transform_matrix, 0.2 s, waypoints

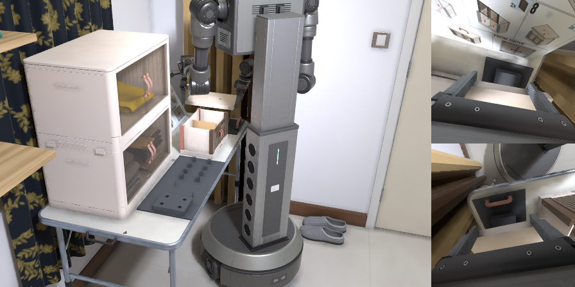R 310 -65 160, 13 15 -98, -75 66 0, 110. L 487 166 158, 4 -1 -100, 75 -66 4, 107. Base. Camera -1631 1072 1006, 80 -41 -44, -45 -89 2
right matrix: -0.648 -0.750 0.131 0.310 -0.736 0.661 0.145 -0.065 -0.196 -0.003 -0.981 0.160; gripper: 0.110
left matrix: 0.660 0.750 0.045 0.487 0.751 -0.661 -0.011 0.166 0.021 0.041 -0.999 0.158; gripper: 0.107
base: 0.000 0.000 0.000

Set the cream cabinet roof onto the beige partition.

right matrix: -0.603 -0.785 0.144 0.253 -0.764 0.619 0.182 -0.078 -0.232 0.000 -0.973 0.181
left matrix: 0.677 0.735 0.030 0.404 0.736 -0.676 -0.028 0.148 0.000 0.041 -0.999 0.175
base: 0.000 0.000 -0.001
